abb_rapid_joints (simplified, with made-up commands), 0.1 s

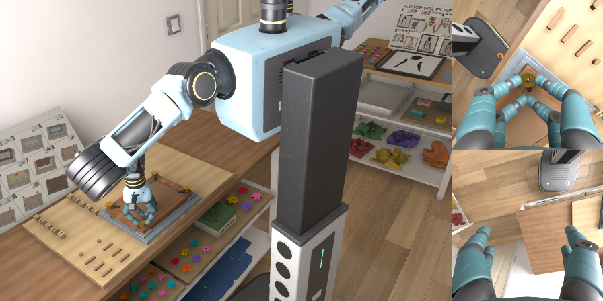R joints 20 115 -13 126 -66 83 118, 341 -370 425, 0 0 -100, 0 100 0, 112, tips 19 -66 131, 19 66 131, -19 66 131, -19 -66 131. L joints -13 70 -33 119 47 -64 -87, 279 322 76, 0 0 -100, 64 77 0, 17, tips 19 17 130, 19 -16 130, -19 -6 130, -19 4 130. Torso joints 830. Base. Camera -586 690 904, 64 -53 -55, -66 -75 -4
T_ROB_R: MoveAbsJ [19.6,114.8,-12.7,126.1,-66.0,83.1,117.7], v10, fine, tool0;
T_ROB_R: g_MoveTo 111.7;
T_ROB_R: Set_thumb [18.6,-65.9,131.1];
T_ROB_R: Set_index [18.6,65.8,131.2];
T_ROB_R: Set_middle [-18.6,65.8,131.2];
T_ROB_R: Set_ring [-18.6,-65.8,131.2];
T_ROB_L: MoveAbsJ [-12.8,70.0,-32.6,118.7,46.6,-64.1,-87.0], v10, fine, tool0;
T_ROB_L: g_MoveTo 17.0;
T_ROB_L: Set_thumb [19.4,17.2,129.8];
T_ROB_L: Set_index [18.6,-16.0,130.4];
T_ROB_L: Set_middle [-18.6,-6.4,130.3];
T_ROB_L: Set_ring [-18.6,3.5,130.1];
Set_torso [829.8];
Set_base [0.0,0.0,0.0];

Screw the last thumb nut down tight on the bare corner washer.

T_ROB_R: MoveAbsJ [19.5,114.8,-12.5,126.1,-66.0,83.1,117.7], v10, fine, tool0;
T_ROB_R: Set_thumb [18.6,-65.8,131.2];
T_ROB_R: Set_index [18.6,65.7,131.2];
T_ROB_R: Set_middle [-18.6,65.7,131.2];
T_ROB_R: Set_ring [-18.6,-65.7,131.2];
T_ROB_L: MoveAbsJ [-11.4,70.8,-34.8,119.0,46.5,-63.5,-96.7], v100, fine, tool0;
T_ROB_L: g_MoveTo 1.9;
T_ROB_L: Set_thumb [18.7,1.1,123.6];
T_ROB_L: Set_index [19.6,12.0,115.5];
T_ROB_L: Set_middle [-18.6,19.4,113.8];
T_ROB_L: Set_ring [-18.6,-21.8,112.8];
